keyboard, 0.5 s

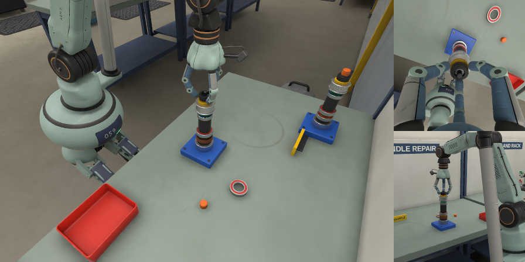R 22 358 536, 0 100 1, -64 1 -77, 40, tips 0 -29 147, 25 14 147, -24 14 147. Base. Camera 597, 0 68 73, 100 0 0

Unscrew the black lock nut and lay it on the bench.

> e57 j1
